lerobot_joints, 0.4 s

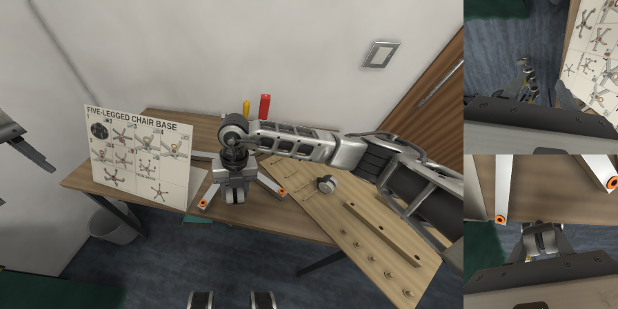R joints 69 16 -81 100 -102 98 78, 353 -8 123, -15 -2 -99, 9 -100 0, 49. L joints 79 94 -55 130 -73 108 105, 271 362 307, -1 -1 -100, 91 -40 0, 62. Torso joints 436. Base. Head 0 46. Camera 121 0 530, 69 0 -72, 0 -100 0
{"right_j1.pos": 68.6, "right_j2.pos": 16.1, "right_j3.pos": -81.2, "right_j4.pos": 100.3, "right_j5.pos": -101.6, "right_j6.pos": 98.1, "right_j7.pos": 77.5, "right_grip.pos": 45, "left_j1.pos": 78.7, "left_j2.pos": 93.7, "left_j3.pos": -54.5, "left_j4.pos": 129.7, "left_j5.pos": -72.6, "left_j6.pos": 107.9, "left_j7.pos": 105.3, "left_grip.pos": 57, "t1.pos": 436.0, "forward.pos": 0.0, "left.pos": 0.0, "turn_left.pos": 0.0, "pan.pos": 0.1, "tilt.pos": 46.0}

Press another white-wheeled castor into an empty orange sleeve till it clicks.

{"right_j1.pos": 66.2, "right_j2.pos": 0.6, "right_j3.pos": -80.1, "right_j4.pos": 85.9, "right_j5.pos": -104.2, "right_j6.pos": 94.8, "right_j7.pos": 104.7, "right_grip.pos": 36, "left_j1.pos": 78.7, "left_j2.pos": 93.8, "left_j3.pos": -54.5, "left_j4.pos": 129.7, "left_j5.pos": -72.6, "left_j6.pos": 107.9, "left_j7.pos": 105.3, "left_grip.pos": 57, "t1.pos": 436.0, "forward.pos": 0.2, "left.pos": 0.0, "turn_left.pos": 0.0, "pan.pos": 0.1, "tilt.pos": 46.0}
